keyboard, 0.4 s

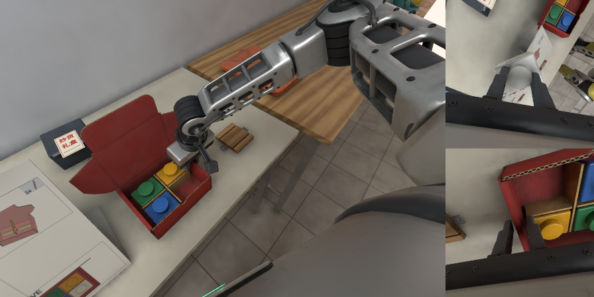R -90 466 313, -15 98 14, -68 0 -74, 24. L -392 153 111, 6 98 18, 86 4 -50, 39. Base. Head -26 52. Camera 529, 0 79 62, 100 0 0

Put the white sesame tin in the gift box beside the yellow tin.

R> f1 e1 x24 L> x10
